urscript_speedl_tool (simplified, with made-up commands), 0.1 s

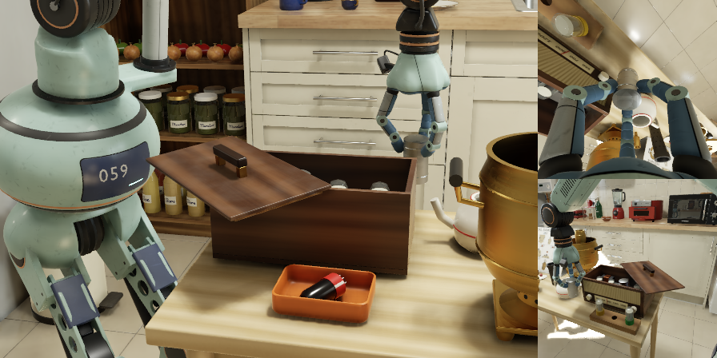R 225 356 1112, 0 100 -1, 100 0 -5, 34, tips 0 -24 146, 20 12 146, -24 13 146. Base. Camera 1209, -1 35 94, 100 3 0

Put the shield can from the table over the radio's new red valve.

speedl(in_tool([-0.071, -0.072, -0.215, -0.01, -0.01, 0.46]), a=5)
rq_move(222)
set_thumb([0.000, 0.000, 0.000])
set_index([0.000, 0.000, 0.000])
set_middle([0.000, 0.000, 0.000])
set_base([0.000, 0.000, 0.00])
